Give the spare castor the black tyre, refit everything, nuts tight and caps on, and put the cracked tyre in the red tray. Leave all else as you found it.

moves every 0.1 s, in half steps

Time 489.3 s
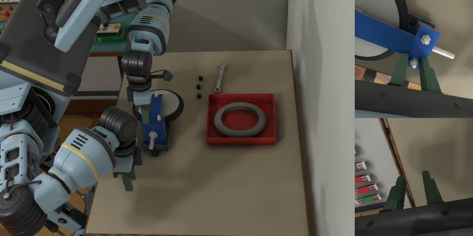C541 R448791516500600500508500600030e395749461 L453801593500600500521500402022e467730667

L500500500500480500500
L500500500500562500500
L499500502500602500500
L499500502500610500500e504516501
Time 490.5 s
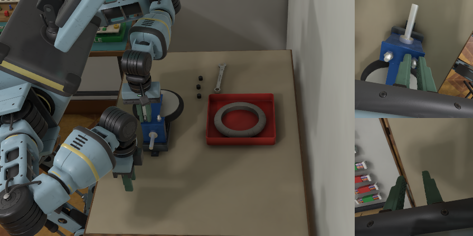C541 R448791516500600500508500600030e395749461 L453801592500600499401500511012e470740667

L500500506501610498500e502510501
L503500505501610498500
L503500505501610498500
L503500505501608498500
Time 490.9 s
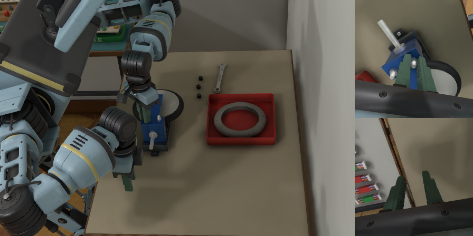C541 R448791516500600500508500600030e395749461 L452801592499600499441500581012e470743667

L505500504501608498500e502506504
L505500504501610498500
L506500502500610497500
L504500501500610497500
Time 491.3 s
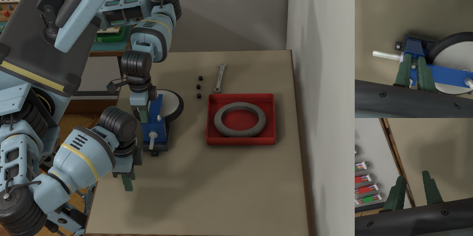C541 R448791516500600500508500600030e395749461 L452801592499600500519500598012e470746667

L504500501498610499500
L504500501498608499500e500504503
L504500501498610499500
L504500498498602499500
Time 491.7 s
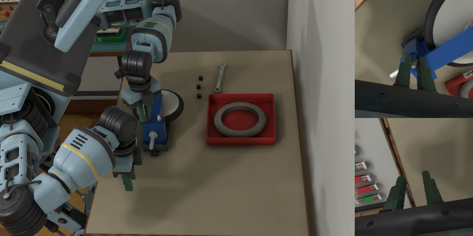C541 R448791516500600500508500600030e395749461 L452801593499600500585501553012e471748667

L503500500498564499500
L501500498498524499500
L501500498501508498500
hold
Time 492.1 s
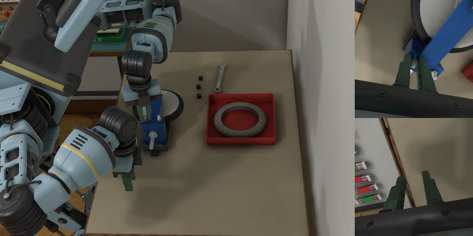C541 R448791516500600500508500600030e395749461 L453801593500600500596500528012e471749667

hold
L501500498498532499500
L501500498498558499500
L501500498500544500500
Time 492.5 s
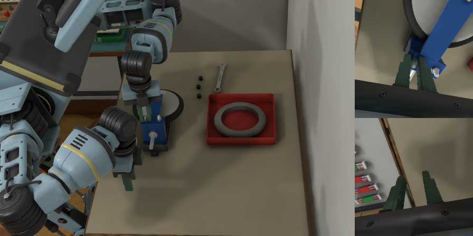C541 R448791516500600500508500600030e395749461 L453801593500600500600500509013e471749667

L500500500500518500500
hold
hold
L500500500500504500511
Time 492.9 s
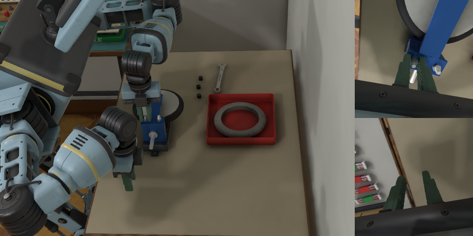C541 R448791516500600500508500600030e395749461 L453801593500600500600500502013e471749667

hold
hold
hold
L503480505500484500504
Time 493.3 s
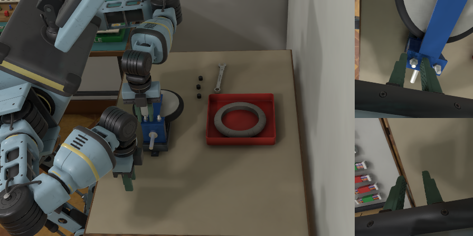C541 R448791516500600500508500600030e395749461 L453801593500600500600500500024e471749667

L510444513500456500500
L522436532500428500500e494454537
L542462559500406500500e491466569
L556486579500392500500e488486587
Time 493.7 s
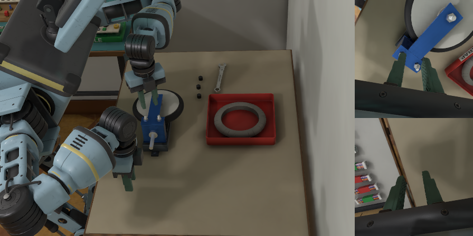C541 R448791516500600500508500600030e395749461 L458790600500600500587500549028e470742676

L559498585500388503500e483492591
L559500588500386503500
L558498583500390500500
L559500585501390498500
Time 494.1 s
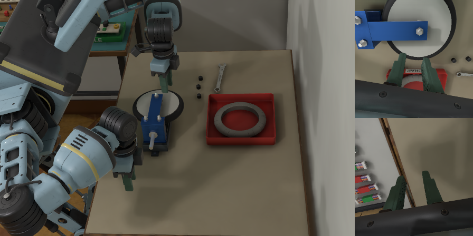C541 R448791516500600500508500600030e395749461 L471790619500600500520501598028e465741695

L559500585501388498500e470496569
L559500585500388500500e469496561
L559504585500388500500e468500559
L553522577500390500500e473506548
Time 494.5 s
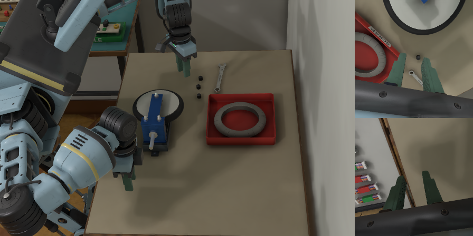C541 R448791516500600500508500600030e395749461 L484791638500600500439500580028e458741710

L548548567500388500500
L535572551500388500500
L522590532500388500500
L511598518500396500500e498536509
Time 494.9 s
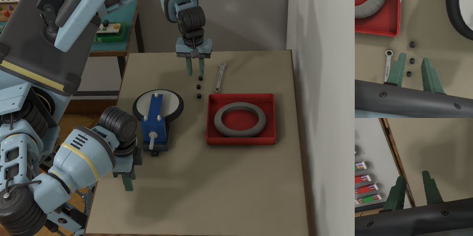C541 R448791516500600500508500600030e395749461 L492805649500600500400500506028e455748717

L505596507500410500500
L502572501500438500500
L500534500500472500500
hold
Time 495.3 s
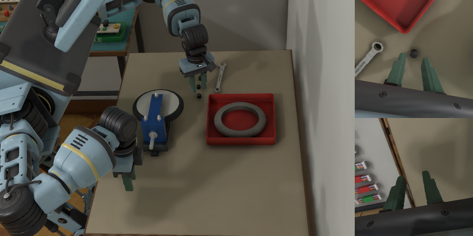C541 R448791516500600500508500600030e395749461 L493820650499600500408499460028e456754716

hold
hold
hold
L499522502
L497542503
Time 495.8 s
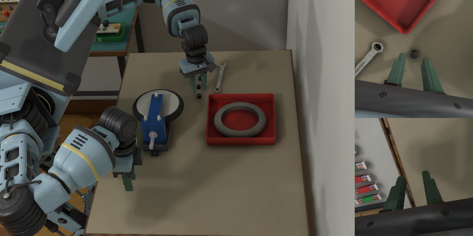C541 R448791516500600500508500600030e395749461 L492822650500600500408500460028e455755716

L499540502
L500524500
L500512500
L500504500
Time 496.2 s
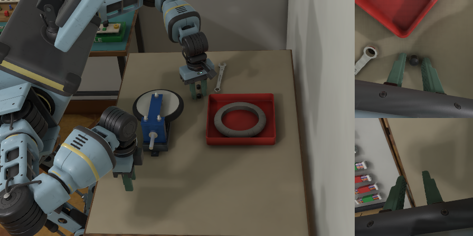C541 R448791516500600500508500600030e395749461 L492828651500600500408500460028e456758716

hold
L500500500501500498472
hold
hold
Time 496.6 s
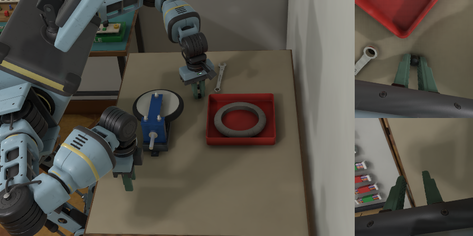C541 R448791516500600500508500600030e395749461 L492828651500600500408501460014e456758716

hold
hold
hold
L500462500
L498422499
